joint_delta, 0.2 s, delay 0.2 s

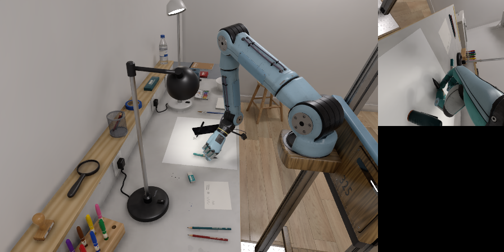R joints 47 64 -10 119 -98 -58 -54, 552 -302 5, 56 -3 -83, 8 100 2, 2, tips 18 34 106, 18 57 108, 6 44 66, -10 42 59, -21 40 54. Torso joints 699. Camera 490 653 808, 13 -83 -55, -99 -16 0

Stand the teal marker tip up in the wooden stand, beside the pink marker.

R492446500538474467574498t500503499i501497499m500500500r500500500l501500501
